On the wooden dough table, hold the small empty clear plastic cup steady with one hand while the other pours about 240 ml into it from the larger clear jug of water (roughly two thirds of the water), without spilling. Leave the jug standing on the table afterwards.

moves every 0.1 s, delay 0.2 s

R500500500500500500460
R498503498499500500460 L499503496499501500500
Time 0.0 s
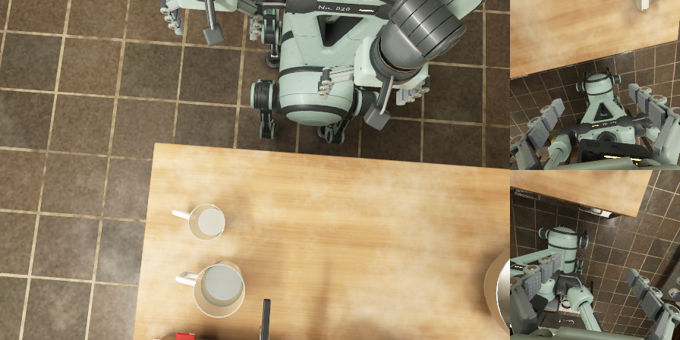C583 R482657330500600500400500507116e452636399 L543654301500600500400500507116e603626352

R496507495498500500460e490506497 L497508491498502501500e507503490
R492512491497499500460 L493516482496503503500e513508479
R488518485495499500460 L489523472493504505500e514509477
R484524481493499499460 L487529466491506506500e514511476
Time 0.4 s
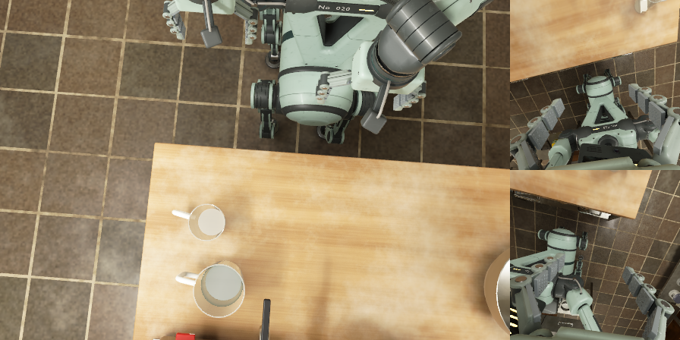C583 R480659329500600498400500507101e450637399 L542657298499600498400499509116e604627350

R481528479491498499460 L485531464490507506500e514512476
R480530477490498500473 L484532462489507507500e512511479
R481530476490498500500 L483532461489507508500e510510483
R482529476489498499500 L484532461488508508500e509510484
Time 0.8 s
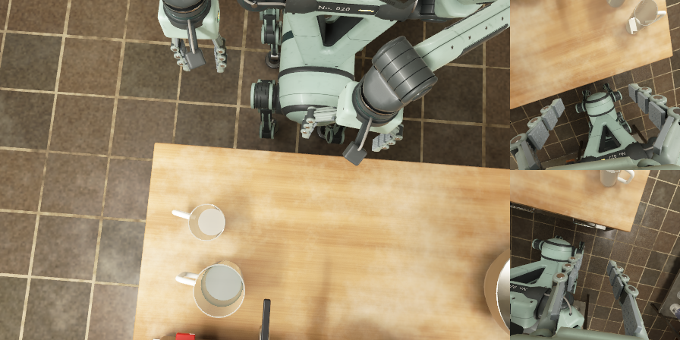C583 R473670320501599487400502504043e442643399 L536670283490598485402493518116e610631339

R481529475489498499500 L483532461488508508500e508511484
R481530475488498500500 L482532461487508508500e508511483
R481530474488498500500 L482532461486509508500e508513483
R482529474488497500500 L482530463486509509500e507514483
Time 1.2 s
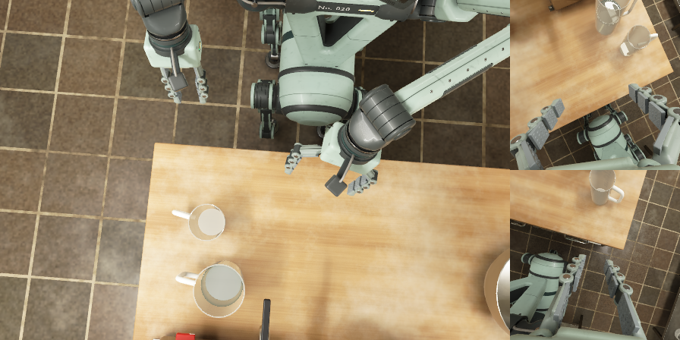C583 R465683309503596471400503501038e431654399 L529684266476593470406486531116e614636331

R483530474487497500500 L482529464486509509500e506515482
R483529473486498499500 L482527465486509509500e505515482
R483528473486498499500 L482525467486509509500e503516483
R487524477488498500500 L485520473488508508500e502514486
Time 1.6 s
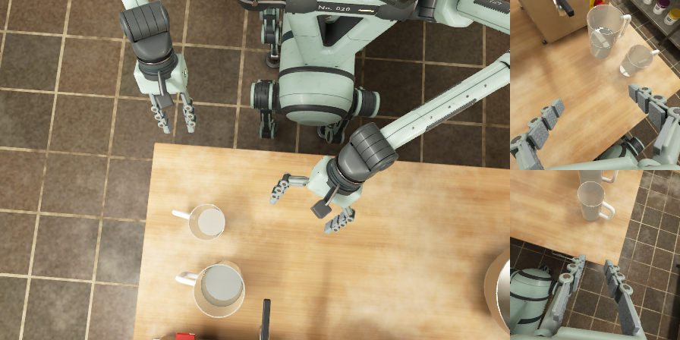C583 R457696297505588453400504496038e421669398 L521697250461581457413483547116e616642323

R492517483491498500500 L490514482491506506500
R494512487493499500500 L493509487493504504500
R493511489493499500500e493534494 L493509488494504504500
R494512487493499500500 L491510486493504504500
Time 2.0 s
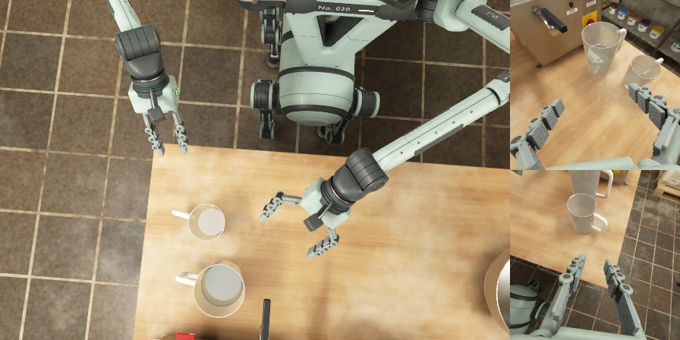C583 R452706288508579440400504492038e414689396 L515705239448569450421483559116e617649317

R495514482491498500500 L489512483491506506500
R493518480488498500500 L486513481489507507500
R492519478486498499500 L485514479487508508500e497520484
R493517478486498499500 L483513481487509509500e492516487
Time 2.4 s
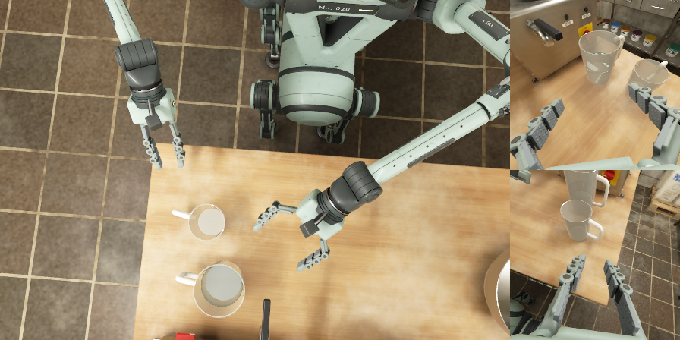C583 R450712281510571430401503489038e412698396 L511710233439559447427485567116e616653313

R495515479485497499500 L484512482487509509500
R497513480485497499500 L484509484486509508500
R498510483487498499500 L485506487487508508500
R500508485489498500500 L488504488488507507500e486514491
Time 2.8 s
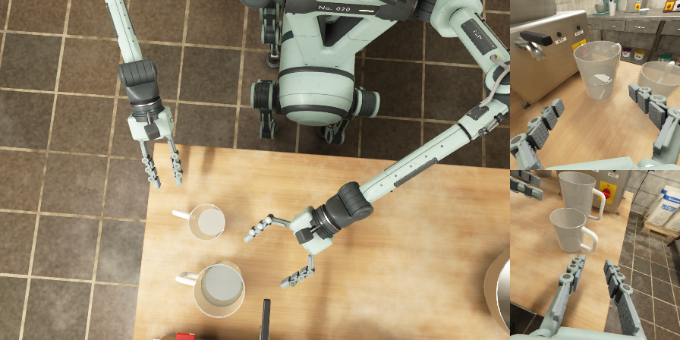C583 R447719271515554417401502484038e414693403 L503716225426540446439492579116e612659307

R501505490491498500500 L491502492491506506500e501521487
R501503493494499500500 L495501494494504504500e504517490
R500501497 L497500498e502509495
L499500499499500501500
